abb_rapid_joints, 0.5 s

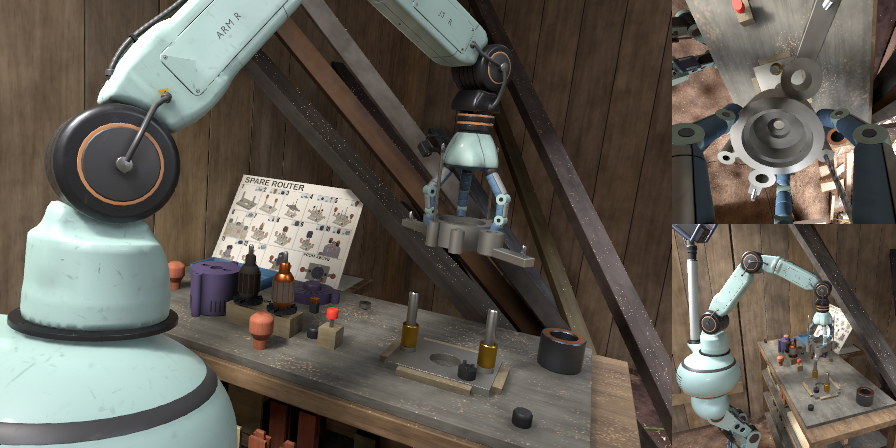R joints 49 28 84 7 64 11, 361 -410 283, 0 0 -100, 46 -89 0, 95, tips 0 -60 147, 42 25 147, -51 29 147. Torso joints 277. Base. Camera -543 -317 422, 97 13 -18, 15 -98 9
MoveAbsJ [48.8,27.9,83.6,6.7,63.5,10.8], vmax, fine, tool0;
g_MoveTo 95.3;
Set_thumb [0.0,-60.0,146.7];
Set_index [41.6,24.8,146.9];
Set_middle [-51.0,28.7,146.7];
Set_torso [277.4];
Set_base [0.0,0.0,0.0];

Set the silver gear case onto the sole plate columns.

MoveAbsJ [47.8,32.9,88.4,6.8,53.6,-19.9], vmax, fine, tool0;
g_MoveTo 80.5;
Set_thumb [0.0,-21.7,141.0];
Set_index [3.6,0.8,131.9];
Set_middle [-3.7,-3.9,129.7];
